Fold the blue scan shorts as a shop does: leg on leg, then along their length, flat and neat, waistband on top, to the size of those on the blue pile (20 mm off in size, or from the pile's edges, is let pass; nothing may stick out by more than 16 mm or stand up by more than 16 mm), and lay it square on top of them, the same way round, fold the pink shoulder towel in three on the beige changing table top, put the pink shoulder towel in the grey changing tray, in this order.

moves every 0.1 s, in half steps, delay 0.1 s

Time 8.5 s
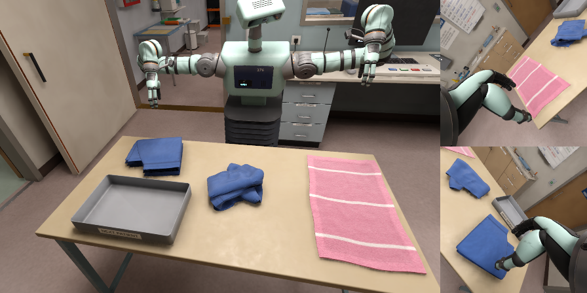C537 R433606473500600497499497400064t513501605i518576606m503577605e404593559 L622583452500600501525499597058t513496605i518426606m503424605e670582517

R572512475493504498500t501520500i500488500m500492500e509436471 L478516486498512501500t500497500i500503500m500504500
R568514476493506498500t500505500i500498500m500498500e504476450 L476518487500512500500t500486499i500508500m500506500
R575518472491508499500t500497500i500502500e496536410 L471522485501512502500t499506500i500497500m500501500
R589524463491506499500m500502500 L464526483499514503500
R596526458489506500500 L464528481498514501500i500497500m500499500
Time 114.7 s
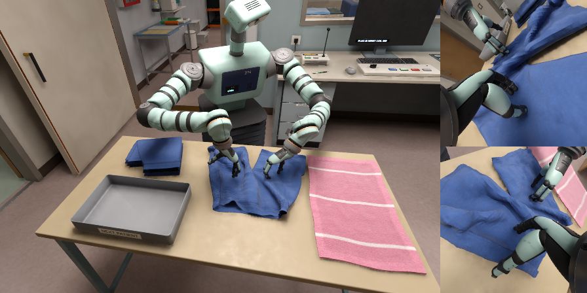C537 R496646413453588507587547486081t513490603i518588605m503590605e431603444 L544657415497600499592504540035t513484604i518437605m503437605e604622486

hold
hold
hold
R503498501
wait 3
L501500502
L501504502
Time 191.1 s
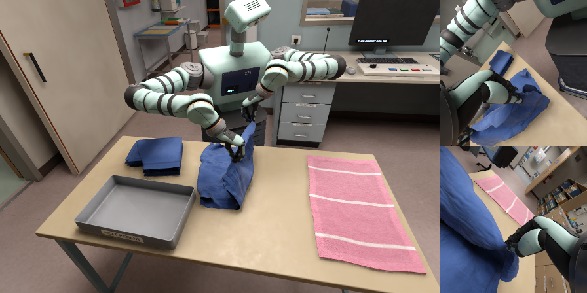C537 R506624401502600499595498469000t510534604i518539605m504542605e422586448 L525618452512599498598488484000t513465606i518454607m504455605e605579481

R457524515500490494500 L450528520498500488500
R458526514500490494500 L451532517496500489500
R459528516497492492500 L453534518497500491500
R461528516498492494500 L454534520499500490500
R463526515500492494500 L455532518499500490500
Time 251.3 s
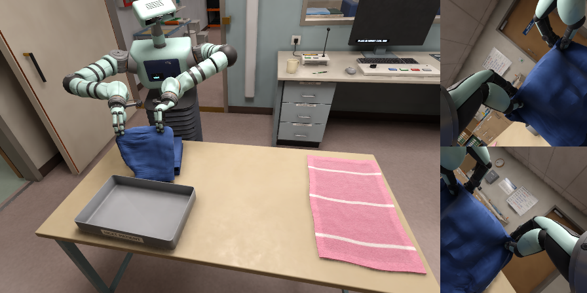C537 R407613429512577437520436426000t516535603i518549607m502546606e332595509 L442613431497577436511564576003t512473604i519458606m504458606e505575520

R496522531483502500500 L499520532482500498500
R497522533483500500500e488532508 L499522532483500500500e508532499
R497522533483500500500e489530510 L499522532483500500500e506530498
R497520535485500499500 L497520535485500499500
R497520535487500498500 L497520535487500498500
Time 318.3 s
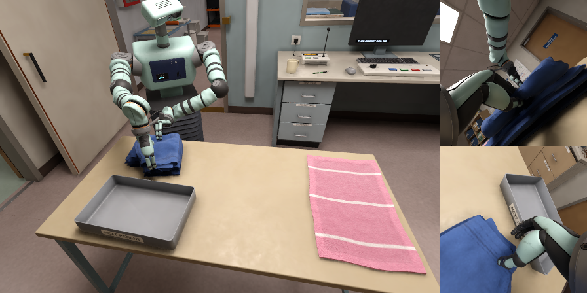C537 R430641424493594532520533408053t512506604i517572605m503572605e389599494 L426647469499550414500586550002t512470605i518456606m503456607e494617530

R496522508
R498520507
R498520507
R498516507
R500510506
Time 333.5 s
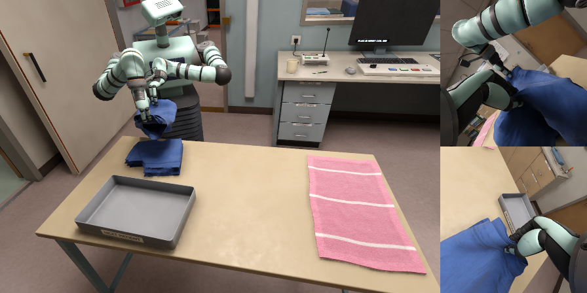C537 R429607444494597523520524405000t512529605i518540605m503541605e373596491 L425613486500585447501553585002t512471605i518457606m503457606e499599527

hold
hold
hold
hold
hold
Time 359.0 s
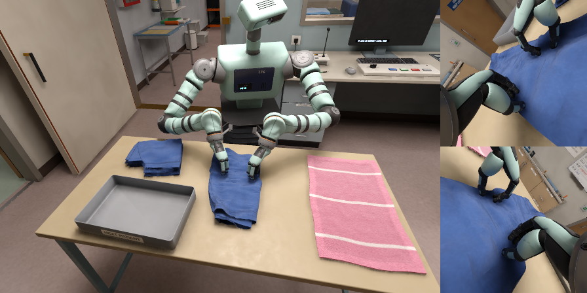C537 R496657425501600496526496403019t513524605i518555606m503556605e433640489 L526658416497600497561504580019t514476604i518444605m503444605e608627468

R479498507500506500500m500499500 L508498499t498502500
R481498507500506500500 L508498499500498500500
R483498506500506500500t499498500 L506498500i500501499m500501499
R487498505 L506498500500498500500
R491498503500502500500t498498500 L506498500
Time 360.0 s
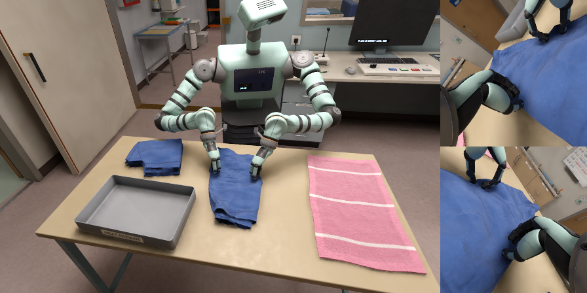C537 R489657426501600496519496402020t513523605i518555605m504555605e428639493 L528658416497600498558503581009t514469602i518449604m504446605e609628468

Lt500499500i500501500m500503499
Rt499499499 L503496501t499505502i500497501m500501500
Lt499506503i500497502m500499501
Lt499506502i500497501
Rt499500500 Lt499505502i500498501
Rt500497501i500504500m500503500 Li500498501
R501492502t500491500i500510499m500510499 L501492502t500506501i500495501m500497501
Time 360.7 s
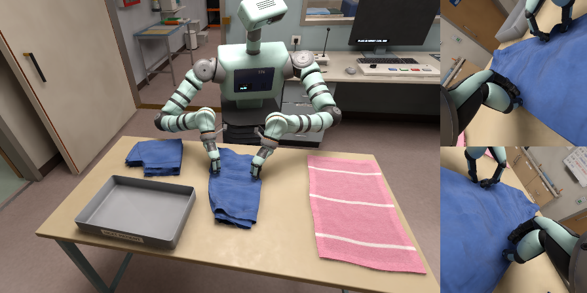C537 R489657426501600496519496402020t512522604i518555606m503555605e428639493 L529658416498600498558503582007t513469603i518450604m504448604e609627468

R499486503t501485500i500516499m500516499e505502496 L503486501t500512501i500489501m500490501
R499474504t501486500i500511500m500513500 L503472501497500499500t500517501i500485501m500485501
R500462506t501494500i500504500m500505500 L503460503t500515500i500487500
R502450506503500501500t500500501m500499500 L505450507501498497500
R505442509508500504500t500503500m500498500 L504442511505498496500t500504500
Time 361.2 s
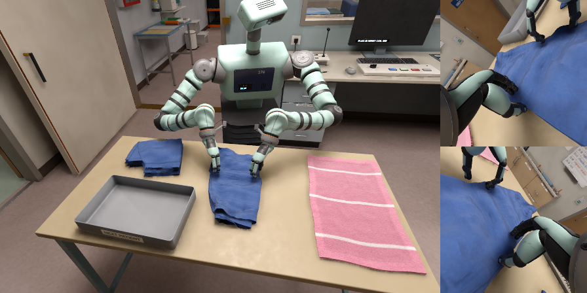C537 R489653427501600496519496402049t513508604i518569605m503570605e428638492 L529653416498600497558504581037t513485605i518436606m504435605e610625467

R513440519511498502500 L504440524510500492500
R518444528513496502500 L504444535512500492500
R521452529514498504500 L504454537511500494500
R521462529511498502500 L504464537509500495500
R516474522507498502500 L504474528507500495500
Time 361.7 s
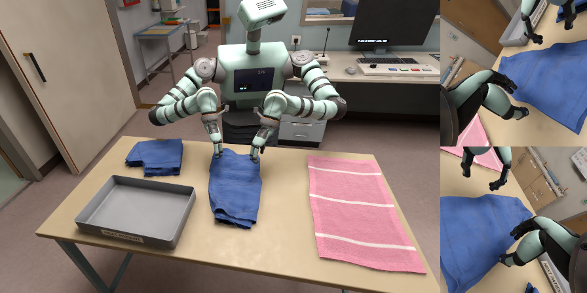C537 R492639432498600506521507402044t513511604i518568605m503568605e427624482 L530638422504600505557494582044t513489604i518432605m504433605e609614463

R509484514504498501500 L502484518
R505492509 L501492510501500497500
R503496503
hold
hold
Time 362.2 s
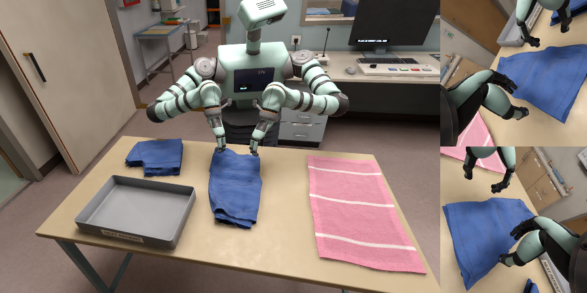C537 R494635435497599510522510403044t513511604i518568605m503568605e427619479 L530635427507599508557490582044t513489605i518432605m504433605e609610462

hold
hold
R505498507 L500500506
R510502511497500499500 L498504511499502503500
R516506516493498498500 L496510520496502506500
R520512521491496499500e512530504 L495518529494502506500
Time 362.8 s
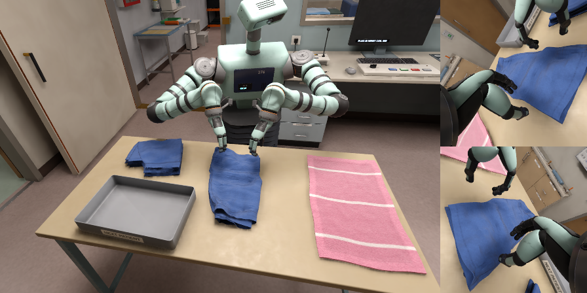C537 R496636436498600509522509403044t513511604i518568605m503568605e427620479 L530636428505600507558491581044t513489605i518432605m504433605e610611462

R526520527490496497500e514542510 L495526534492502507500
R529528528488496496500 L493534534490504508500
R525536523489494498500 L491540529492504507500
R519542517491496499500 L491544522494502506500
R513546508493498498500 L492546513
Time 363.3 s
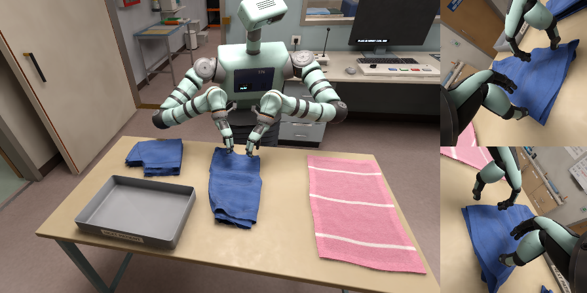C537 R502644442500600499527499404044t513511604i518568605m503568605e430630483 L527646436499600499560501580044t513489605i518432605m504433605e612621466

R510546505 L493544509499502503500
R508542504 L496536506
R505534502 L499526504
R503522501 L499518504
R501512502 L501508502
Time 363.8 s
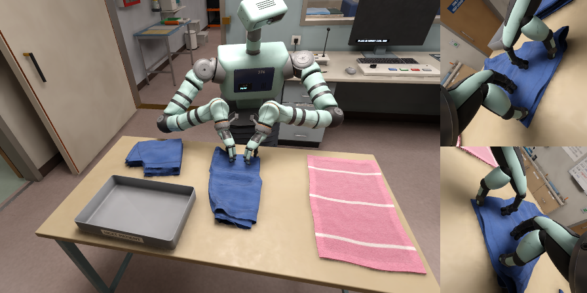C537 R504656443501600497527497404044t513511604i518568605m503568605e432640490 L526656437497600498561503579044t513489605i518432605m504433605e613629470

L501502502
L501500502
R503498501
hold
hold
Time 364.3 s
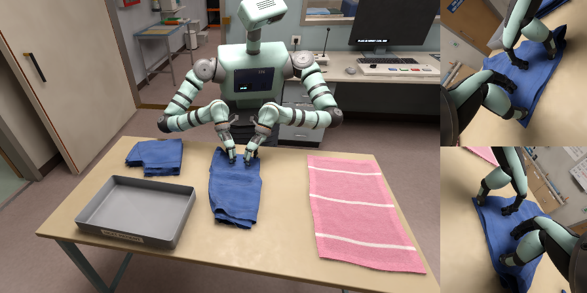C537 R504657443501600497527497404044t512511604i518568605m503568605e432641491 L525657437497600498561503579043t513489604i518432605m504433605e612630470

R499498503 Lt500501500
R497498503500502500500 L503498501500498500500
R495498504500504500500e502506506
R493498505500504500500t501499500 L503498501500498500500
R489498506500506500500t500499501 L503498501498496501500
R485496505500508500500 L504498501498496501500
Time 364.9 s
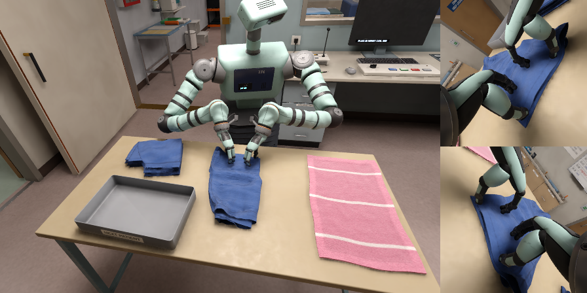C537 R503657443501600497525497403044t513512604i518568605m503568605e432642492 L526657437497600498560503580044t513489604i518432605m504433605e612630470

R483498506498508501500 L504498501499496498500
R481498507498508501500 L504498501499494498500
R479498507501510502500t499498500 L505498502500494500500
R479498507501510502500 L505498502500494500500
R481498507500510500500t497497499 L506498500498494501500
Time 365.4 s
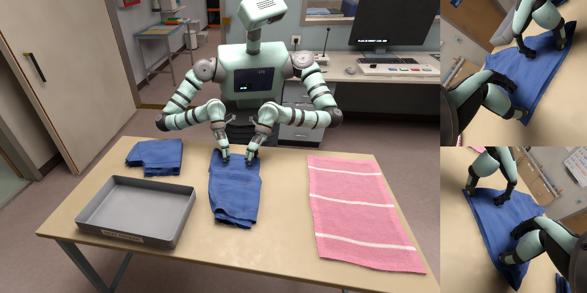C537 R498657444501600497517497401043t515512605i518568605m503568605e429641495 L527657437498600498556503583043t514489604i518432605m504433605e612630470

R481500507500510500500 L506498500498496501500t498501500
R481500507500510500500 L506498500500496500500
R481498507500508500500t496496500 L504498501500494500500
R482498508498508501500t495497500 L504498501t496502500
R484500508499508503500 L505500502499496498500
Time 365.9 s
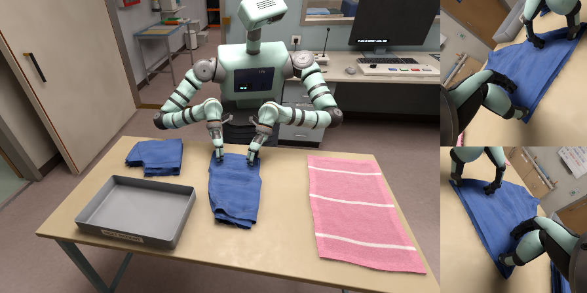C537 R493657446501600497508497400044t514511604i518568605m503568605e426640498 L528657437498600497551504586043t515489604i518432605m504433605e612631471

R487500505501506502500
R491498503500506500500t497498500 L504498501498498501500t496501500
R494498502
R497498503 Lt496501500
R499498503t498499500 L501498502500500500500
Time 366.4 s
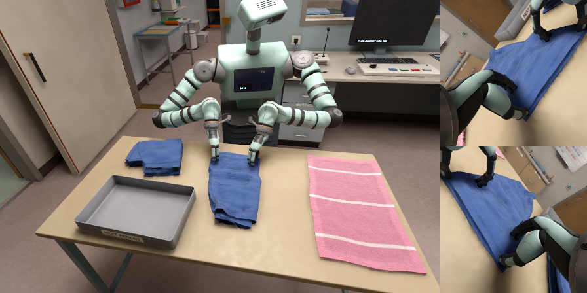C537 R489658447500600497502497400045t512510604i518568605m503568605e424640500 L529657437498600496549504587044t512489605i518432605m504433605e613631471

hold
Rm500499501
Rt499500500 Lt501500500m499499500
hold
R499492503 L501492502t502499500
R499486503t499501500 L503486501t502499500
R499476503 L503476501
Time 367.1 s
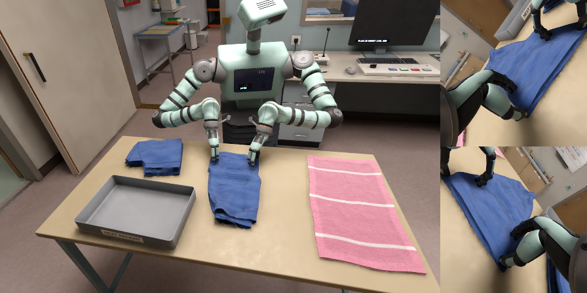C537 R489657447500600497502497400045t512510604i518568605m503568606e424639500 L529657437498600497549504587045t511490605i518432605m503432605e613631471

R499464503t501501500 L501468502
R498454501m500500499 L502458499500498500500
R499450496502500499500 L504452494
R501448485506498500500t501500500 L507450485502498499500
R503448472509498501500e509460452 L509450476504498499500
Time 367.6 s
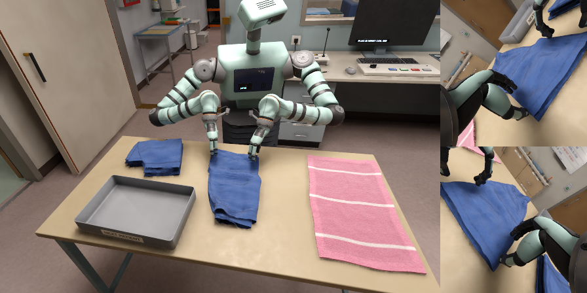C537 R488648446500600497502497400044t512511604i518568605m504567605e422633494 L529648436498600497548504588045t512489605i518432605m503432605e612626468

R505452460509498501500e518468454 L512456466504498499500
R508460455508498499500 L513462459502496499500
R508468457506498500500 L512470462
R507478464504498501500 L509478471502498499500
R506484475 L508486480
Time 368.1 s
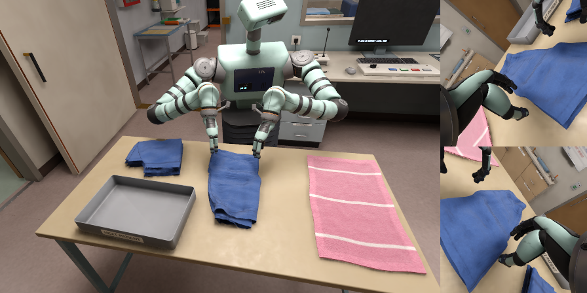C537 R489637435500600505504505400044t512511604i518568605m504567605e426623483 L532638426499600499546501589045t512489605i518432605m503432605e612617464

R504490486500498500500 L504492488
R502494495 L502494495
hold
hold
hold
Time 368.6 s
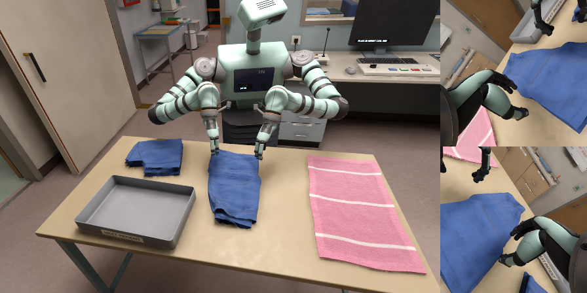C537 R490635431500600507505507400044t512511604i518568605m504567605e428622480 L533636423500600500545500589045t512489605i518432605m503432605e611616464

R501496497t500505500i500495500m500495500
R502496489
R504496480t500505500i500495500
R504498469498500501500t500504500m500499500e525518487
R506498456496500499500t501517496i500489498m500495499e533524484
R509498446496498499500t500502500i500499500m500499500e538520481
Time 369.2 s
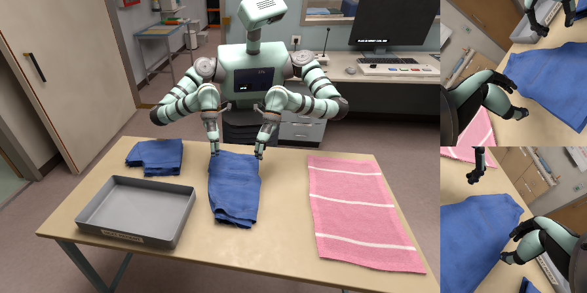C537 R490635426500600506505506400034t513516604i518562605m504562605e431624478 L533636423500600500545500589045t512489605i518432605m503432605e611616464

R511498439496498499500t501513497i500491498m500495499e541514477
R511498435494498500500t500493502i500505501m500501501e543512477
R512498432494498500500i500504501e545508476
R512500432494498500500
R513500434494498500500
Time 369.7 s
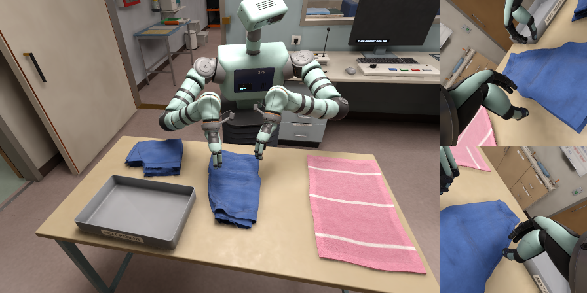C537 R493636408500600503507503400026t513521604i518559605m504560605e441627472 L533636423500600500545500589045t512489605i518432605m503432605e611616464

R513502434494498500500t500498500m500501500
R516506429
R520510423496500499500
R521516425494500500500
R519522432494500500500
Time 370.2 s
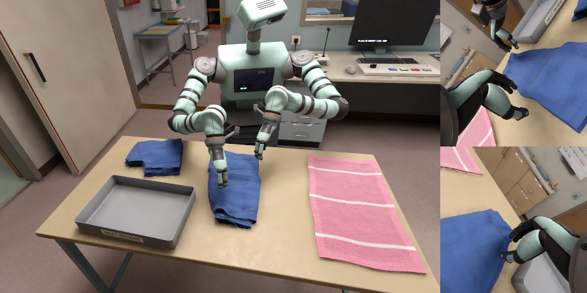C537 R497638388500600500508500400032t513517605i518561605m504561605e453624465 L533636423500600500545500589045t512489605i518432605m503432605e611616464

R511528445494500500500
R504532463
R498538477496500499500
R496546489
R493546498
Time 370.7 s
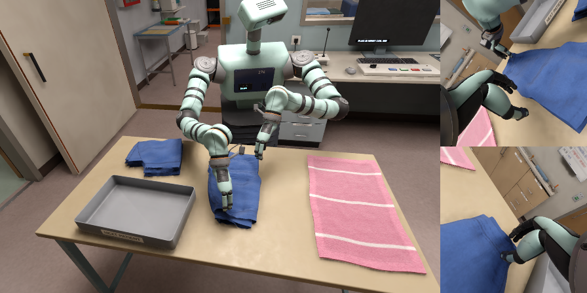C537 R499647374500600498509498400032t513517605i518561605m504562605e462621462 L533636423500600500545500589045t512489605i518432605m503432605e611616464

R494538502
R497526503
R497514503
R499506504
hold
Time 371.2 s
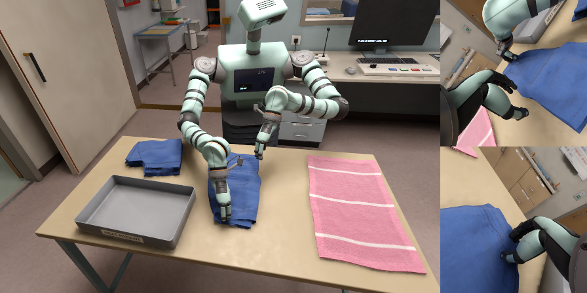C537 R498657373500600497508497400032t513517605i518562605m504562605e462625463 L533636423500600500545500589045t512489605i518432605m503432605e611616464

hold
hold
R501492502t500494500i500505500m500505500 Lt500505500i500494500m500495500
R501484502t500487500i500512500m500513500 L500496500
R499474504t500485499i500515499m500515499 L499496496
R500462506t500492500i500508500m500508500 L498496494
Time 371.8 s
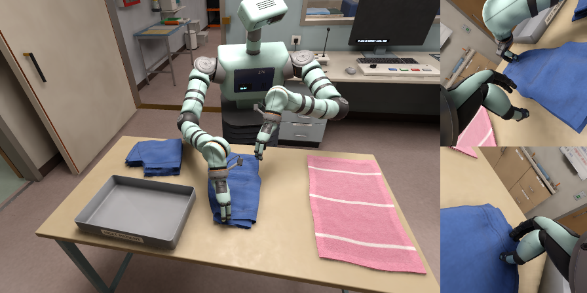C537 R498656373500600497508497400041t513513605i518566606m503566605e462625463 L533636422500600500545500589051t512492605i518428605m503429605e611616464

R498454507500502500500i500502500m500502500 L497496492
R498448511t500501500m500498500 L498494488
R494446525502504499500 L497494484499498498500
R491446541504506499500i500499500m500499500 L494494483499496498500
R484452556504506501500 L493492481500494500500
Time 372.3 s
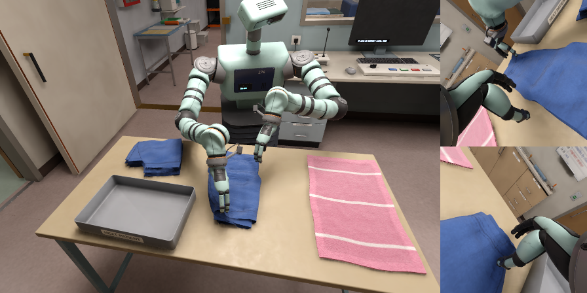C537 R497645376500600497507497400056t513505604i518574605m503574605e459622463 L532636419500600500545499589054t512494605i518427605m503427605e609615463

R481458566503506501500 L493492481
R482468570504506501500 L493492481502496499500
R486478568506504500500e465508516 L493492481502494499500
R487486566506504500500 L493494481502494499500
R487490566506506500500 L495494480502496499500
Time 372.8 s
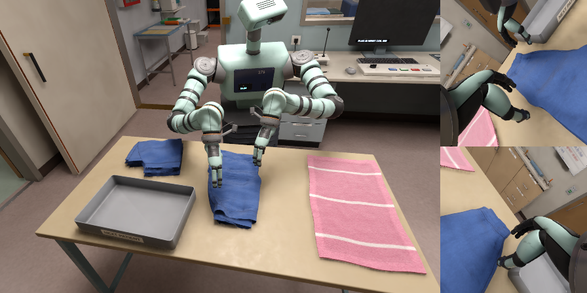C537 R492635393500600500501500400055t513505604i518573605m503573605e449625467 L530635413501600502540498591055t512494605i518427605m503427605e604612461

R488492563506506500500 L495492480502496499500
R491494560506504500500 L495494485502496499500
R492496551 L496494489
R493496541504502501500 L497494491500498500500
R497496528504502501500 L498496494
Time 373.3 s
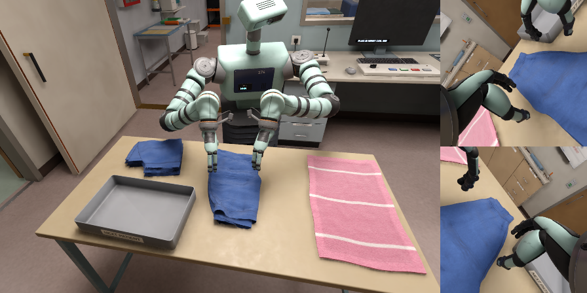C537 R489634409501600503497503400055t513505604i518573605m503573605e441627473 L528634408502600504537495593055t512494605i518427605m503427605e600610460

R500496517 L499498498500498500500
R501496510
L503496501
hold
hold
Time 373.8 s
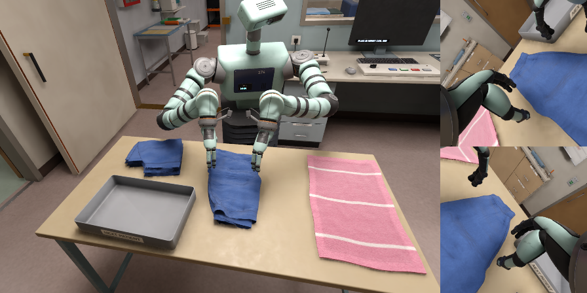C537 R488634413500600505496505400055t513505604i518573605m503573605e438626474 L528634406502600505536495593055t512494605i518427605m503427605e598610460

R501500504 L499498504
R502504506499502498500 L498502507
R501508510497502499500 L497510510499500503500
R503514514495500498500 L493516511498500505500
R503520516494500496500 L492522513496500506500
R501528516494502496500 L489526517496500506500
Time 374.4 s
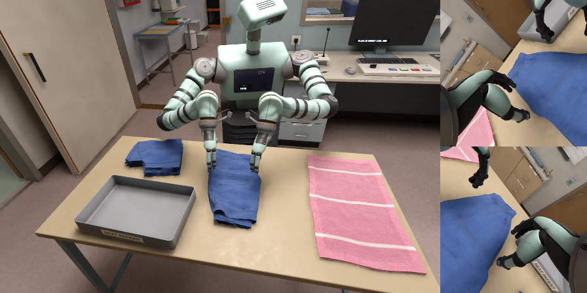C537 R488636415502600503496503400055t513505604i518573605m503573605e437629476 L526636407500600504536496593055t512494605i518427605m503427605e599612461

R502534518494502496500e502540529 L491532516496500508500
R503536516494502496500 L490536514496500508500
R504538511494502496500 L493538511496500508500
R503538508495500498500 L496540508496500506500
R502536506 L498538505
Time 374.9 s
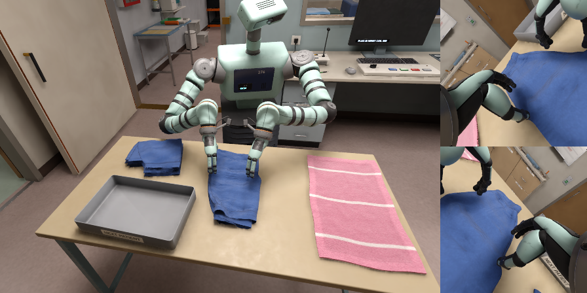C537 R489646418506600498494498400055t513505604i518573605m503573605e436638484 L523646411494600500536502593055t512494605i518427605m503427605e600620463

R501534504 L498534505
R501528504 L499528504
R501520504 L501520502
R501512502 L503512501
R503506501 L501506504
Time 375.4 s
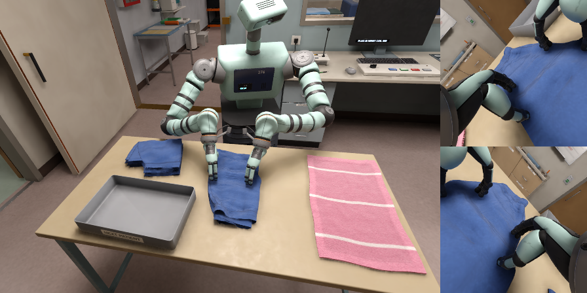C537 R489656419507600497494497400055t513505604i518573605m503573605e436643489 L522656411493600499536504593055t512494605i518427605m503427605e600625466

hold
R501498502 L503498501
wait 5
R503496501
hold
hold
hold
R501500502 L501498502
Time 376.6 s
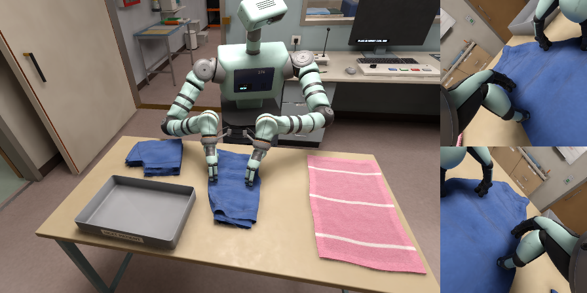C537 R489657418507600497494497400055t513505604i518573605m503573605e436643489 L522657411493600499536504593055t512494605i518427605m503427605e601626466

R501502502 L501500502
R503502501
R503502501 L501500502t501501500
R503504501 L501502502
hold
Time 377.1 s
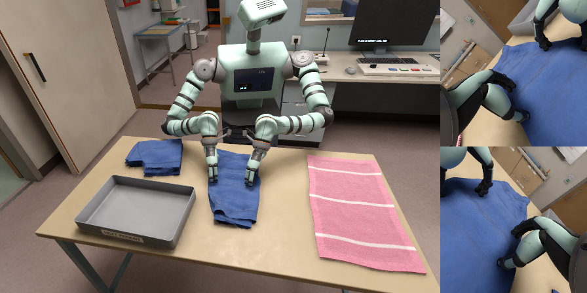C537 R489658418507600496494497400056t512505604i518573605m503573605e436644489 L522658411493600499536504593055t512494605i518427605m503427605e600626466

Lm501499500
L501502502
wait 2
Rt501504501i500498500m500497501 Lt500498500i500504500m500503500
Rt501506500i500495500m500495500 Lt500495500i500506500m500505500
hold
Ri500495500m500495500 Li500506500m500505500
Rt500505500i500495500m500495500 Lt500495500i500505500m500505500
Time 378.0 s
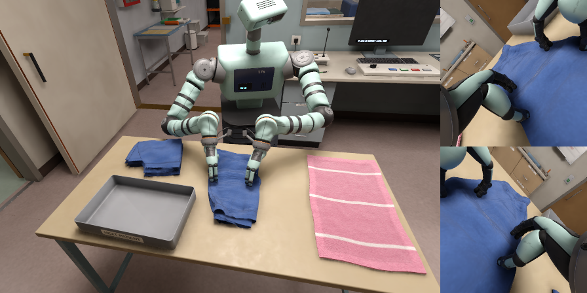C537 R489658418507600497494497400050t512507604i518570605m503570605e436644489 L522658411493600499536503593050t512493604i518431605m504430605e600626466

Rt500505500i500495500m500495500 Li500505500m500505500
Rt500506500i500495500m500495500 Lt500495500i500505500m500505500
Ri500495500m500495500 Lt500495500i500505500m500505500
Ri500495500m500495500 Li500505500m500505500
Rt500505500i500494500m500495500 Lt500495500i500504500m500505500
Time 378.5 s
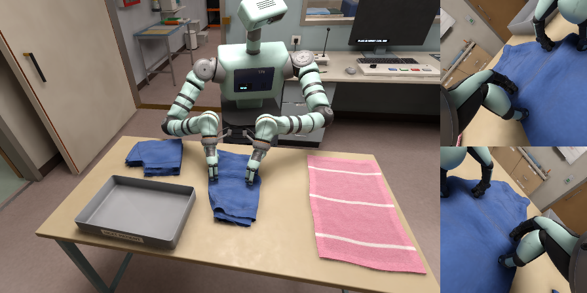C537 R489658418507600497494497400041t512510604i518563605m504564605e436644489 L522658411493600499536504593040t512490604i518438605m504435605e600626466

Rt500505500i500494500m500495500 Lt500495500i500504500m500505500
Rt500505500i500494500m500495500 Lt500495500i500504500m500506500
Rt500505500i500494500m500495500 Lt500495500i500505500m500506500
Rt500505500i500494499m500495500 Lt500494500i500505500m500506500
Rt500506500i500493499m500495500 Li500505500m500506499
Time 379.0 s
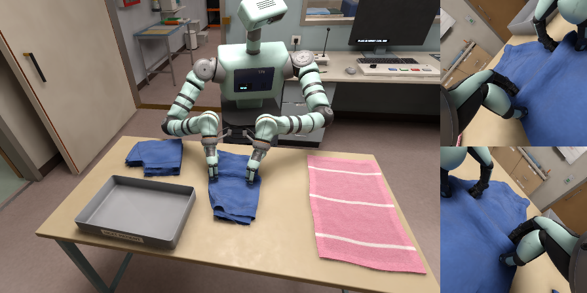C537 R489658418507600497494497400032t512512604i518556606m504558605e436644489 L522658411493600499536504593031t512487605i518445605m504441606e600626466

Ri500494500m500495500 Lt500494500i500505500m500506499
Rt500506500m500495500 Lt500494500i500505500m500506500
Rt500506500i500495500m500495500 Lt500493500i500505500m500505500
Rt500506500i500493500m500495500 Lt500492500i500506500m500505500
Rt500507500i500493500m500495500 Lt500492500i500506500m500506500
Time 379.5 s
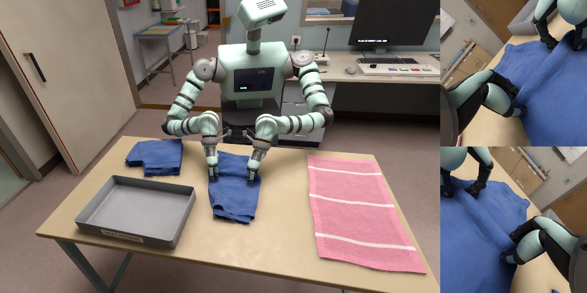C537 R489658418507600497494497400021t512516605i518549606m504551605e436644489 L522658411493600499536504593020t512483605i518451606m504449606e600626466

Rt500507500i500492499m500495500 Lt500491499i500507499m500506499
Rt500507500i500492498m500495500 Lt500496499i500507498m500506499
Rt500508500m500495500 Li500506498m500506499
Rt500503500m500495500 Lm500505500
Rt500503499m500494500 Lm500506500
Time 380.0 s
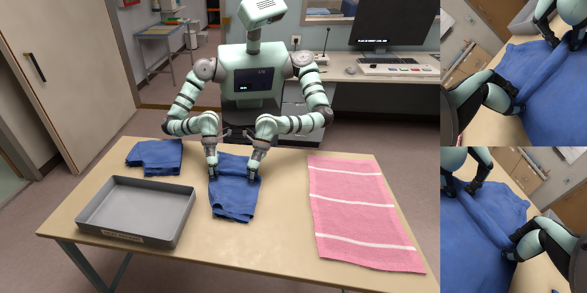C537 R489658418507600496494497400010t513521605i518541605m504545606e436644489 L522658411493600499536504593010t513480605i518458605m504455606e600626466

R501504502m500494499 Lm500506499
Rt501515497i499494498m500497498 L501502502t501479494i498509496m500506496
R501504502t503532489i497484492m501492494 Lt504463485i497519490m501511493
Rt505545477i496475485m501487491 Lt506454474i496526483m501515489
Rt506546473i495473482m501485490 L503500501t506457475
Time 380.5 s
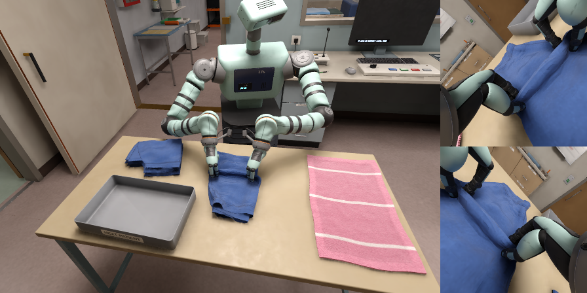C537 R489658418507600497494497400006t513522605i518539605m504542605e436644489 L522658411493600499536504593004t513476604i517461604m503459605e600626466

Lt506457474i496527482m503515491
Rt506545473i496473481m501485491 Lt506457474i496527481m502516491
Rt506546473m501484491
Ri495472481m502484491 Lt506458474i495529480m502517489
hold
Ri495472480
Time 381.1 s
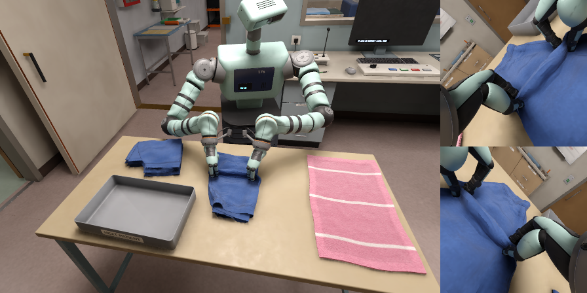C537 R489658418507600496494497400003t513525605i518539605m503541605e436644489 L522657411493600499536504593001t513473604i518460605m503460606e600626466

Rt506546472m502484490 Lt506457474m502517489
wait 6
R501502502 L503502501
R500498500 L503498501
R500494500 L502494499
R501488502 L503488501
R499478503 L503480501
R499472504 L501472502
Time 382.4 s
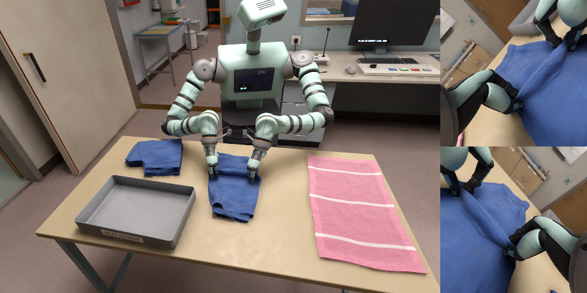C537 R489657418507600497494497400003t513525605i518540605m503541605e436643489 L522656411493600499536504593000t513473604i518460605m503460606e600626466

R499470504 L501470504
R501468502 L503468503
R501466502 L503468501
R501468502 L503468501
R501470502 L501470504
